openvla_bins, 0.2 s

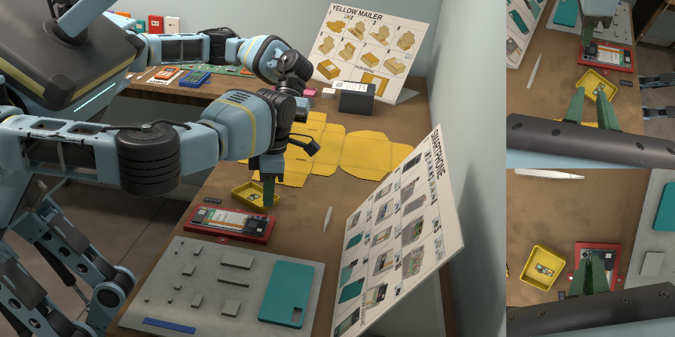R 32 65 1140, -4 88 48, 4 48 -88, 8. L 54 -57 1263, -24 93 -27, -95 -18 25, 20. Base. Camera 676, 4 -88 -48

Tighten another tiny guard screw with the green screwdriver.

128 131 129 126 164 147 0 128 128 128 128 128 128 47 128 128 128
